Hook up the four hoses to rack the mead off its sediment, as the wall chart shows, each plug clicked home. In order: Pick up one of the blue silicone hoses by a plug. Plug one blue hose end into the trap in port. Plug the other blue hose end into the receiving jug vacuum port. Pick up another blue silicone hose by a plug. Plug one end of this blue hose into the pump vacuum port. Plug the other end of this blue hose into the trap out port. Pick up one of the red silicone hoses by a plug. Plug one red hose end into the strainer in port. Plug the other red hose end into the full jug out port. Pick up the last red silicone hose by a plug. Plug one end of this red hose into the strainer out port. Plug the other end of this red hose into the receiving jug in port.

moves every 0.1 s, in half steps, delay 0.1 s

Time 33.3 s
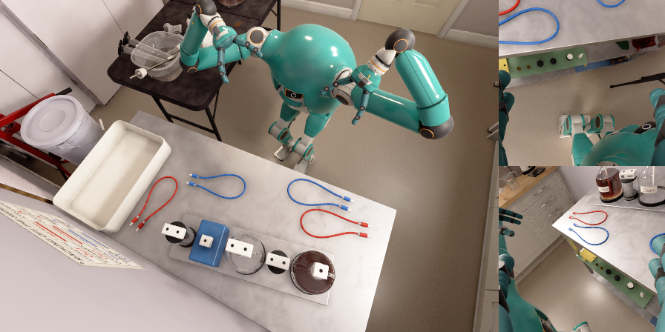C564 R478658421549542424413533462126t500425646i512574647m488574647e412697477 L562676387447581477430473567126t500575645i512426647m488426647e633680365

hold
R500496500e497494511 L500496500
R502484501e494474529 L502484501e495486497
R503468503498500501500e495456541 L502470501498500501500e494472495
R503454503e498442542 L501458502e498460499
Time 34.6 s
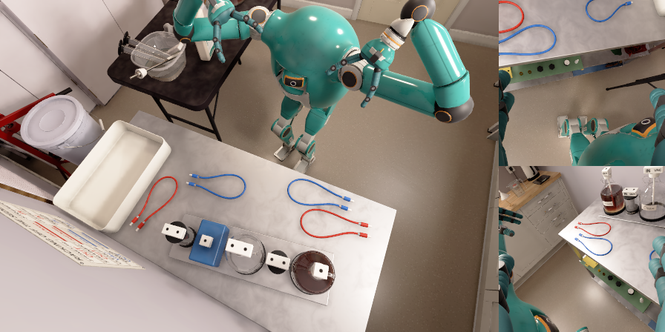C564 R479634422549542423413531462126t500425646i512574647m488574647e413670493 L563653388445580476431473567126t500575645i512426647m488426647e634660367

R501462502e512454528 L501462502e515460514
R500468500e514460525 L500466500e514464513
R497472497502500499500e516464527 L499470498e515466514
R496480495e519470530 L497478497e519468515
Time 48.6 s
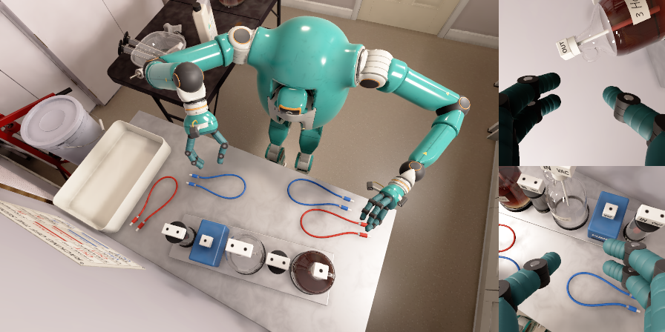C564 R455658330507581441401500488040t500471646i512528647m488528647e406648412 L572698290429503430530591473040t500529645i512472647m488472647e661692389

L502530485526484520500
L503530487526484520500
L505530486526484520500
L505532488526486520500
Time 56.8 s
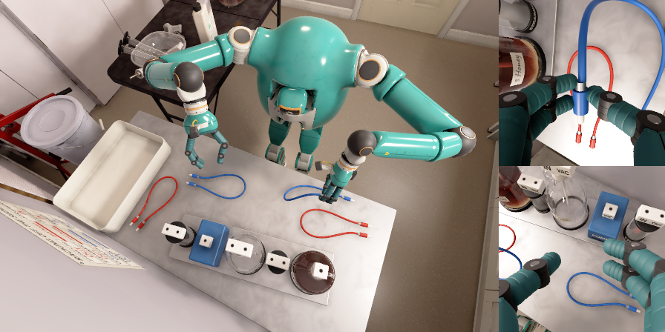C564 R455658330507581441401500488040t500471646i512528647m488528647e406648411 L540697316467588466514540591008t500512645i512488647m488486647e630666340

L453408504487484528500
L458408505489484530500
L460408506492484531500
L459406509494486533500
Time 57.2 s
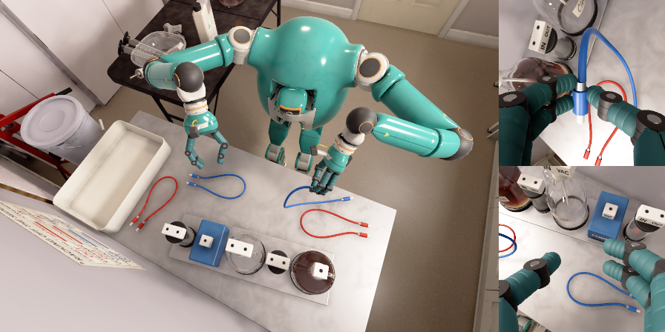C564 R455658330507581441401500488040t500471646i512528647m488528647e406648411 L530679316455577455496548588008t500512645i512488647m488486647e626663337

L458408513496486532500
L459410517498488532500
L458410520501490533500e459468486
L456410522504490532500
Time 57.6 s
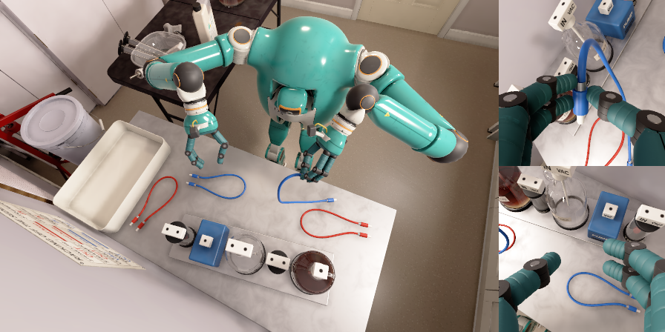C564 R455658330507581441401500488040t500471646i512528647m488528647e406648411 L521658319443564448475547585008t500512645i512488647m488486647e617658333

L457410526506492531500
L462408527508494531500
L465406524510496528500
L467406523512500528500
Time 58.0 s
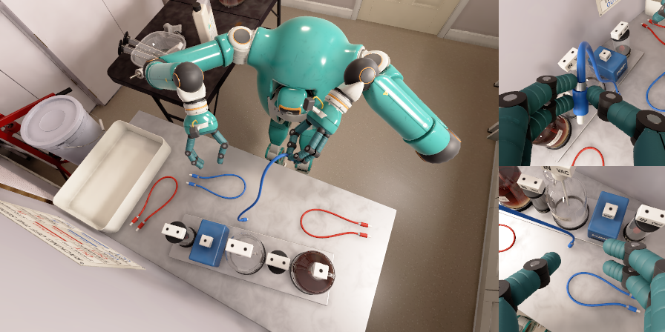C564 R455658330507581441401500488040t500471646i512528647m488528647e406648411 L510634325432550447458533585008t500512645i512488647m488486647e604648330

L469406523514502527500
L468406521515502525500
L470408520516504523500
L475420515515506519500
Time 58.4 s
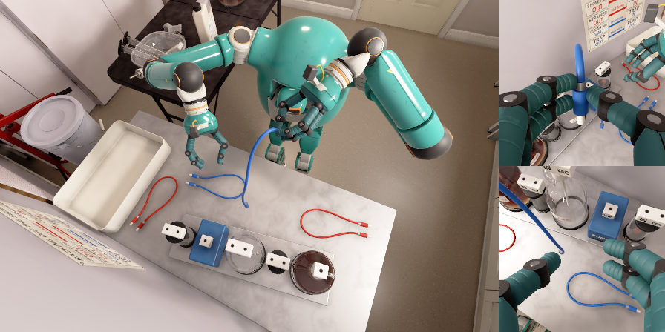C564 R455658330507581441401500488040t500471646i512528647m488528647e406648411 L503613330422542453455514588008t500512645i512488647m488486647e594639330

L482432511514506515500
L481446507511504511500
L481460505506502509500
L488480503
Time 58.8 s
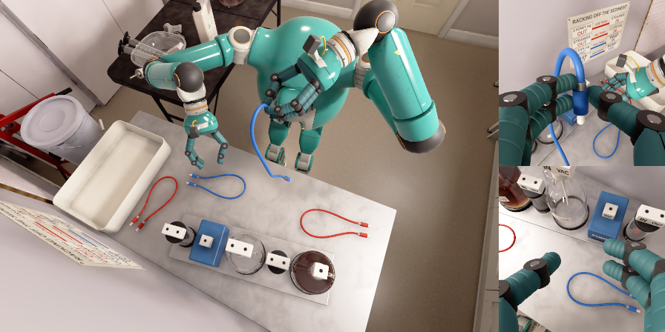C564 R455658330507581441401500488040t500471646i512528647m488528647e406648411 L499600333417539460457501590008t500512645i512488647m488486647e589635331

L496494501
hold
hold
hold
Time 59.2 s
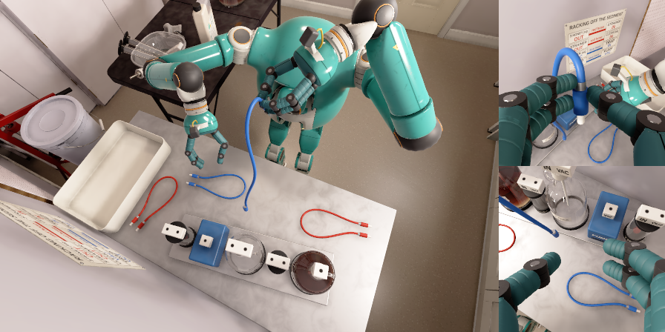C564 R455658330507581441401500488040t500471646i512528647m488528647e406648411 L497597333416538460457500590008t500512645i512488647m488486647e587633331

hold
hold
hold
hold
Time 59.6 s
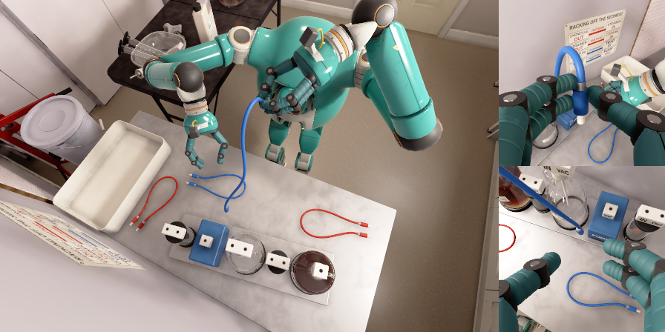C564 R455658330507581441401500488040t500471646i512528647m488528647e406648411 L497597333416538460457500590008t500512645i512488647m488486647e587633331

hold
hold
hold
hold
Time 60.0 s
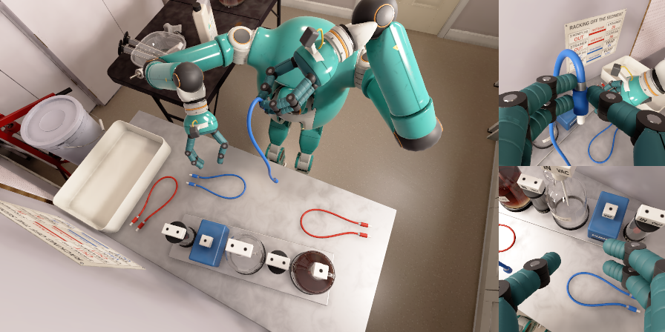C564 R455658330507581441401500488040t500471646i512528647m488528647e406648411 L497597333416538460457500590008t500512645i512488647m488486647e587633331

hold
hold
hold
hold
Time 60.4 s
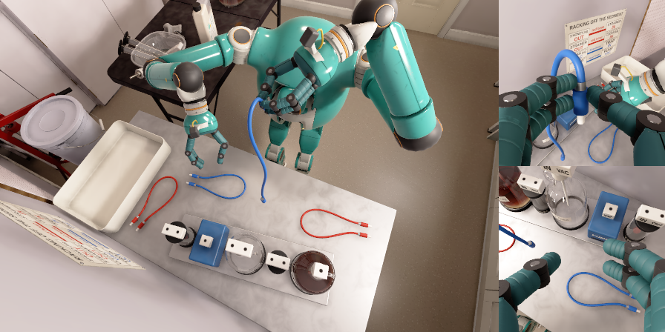C564 R455658330507581441401500488040t500471646i512528647m488528647e406648411 L497597333416538460457500590008t500512645i512488647m488486647e587633331

hold
hold
hold
hold
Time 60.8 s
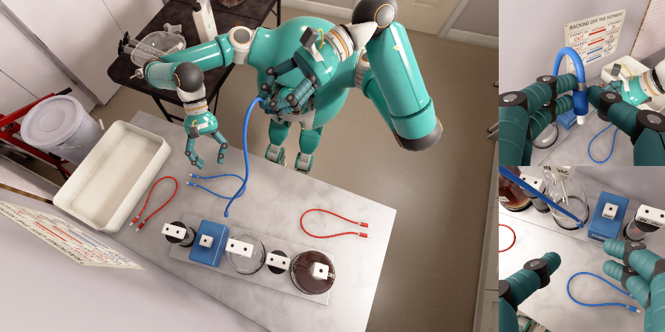C564 R455658330507581441401500488040t500471646i512528647m488528647e406648411 L497597333416538460457500590008t500512645i512488647m488486647e587633331

hold
hold
hold
hold
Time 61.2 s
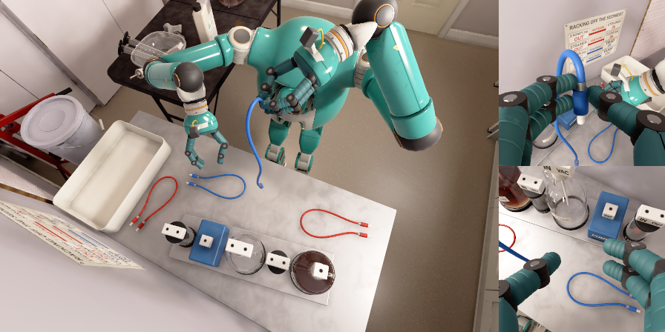C564 R455658330507581441401500488040t500471646i512528647m488528647e406648411 L497597333416538460457500590008t500512645i512488647m488486647e587633331

hold
hold
hold
hold
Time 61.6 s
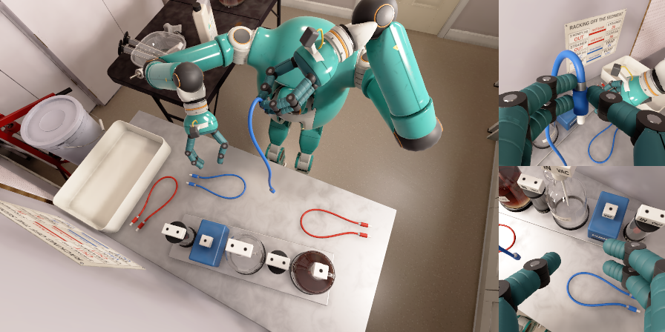C564 R455658330507581441401500488040t500471646i512528647m488528647e406648411 L497597333416538460457500590008t500512645i512488647m488486647e587633331

hold
hold
hold
hold
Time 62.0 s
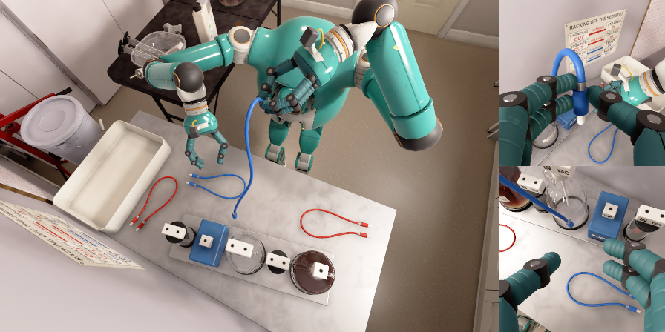C564 R455658330507581441401500488040t500471646i512528647m488528647e406648411 L497597333416538460457500590008t500512645i512488647m488486647e587633331

hold
hold
hold
hold
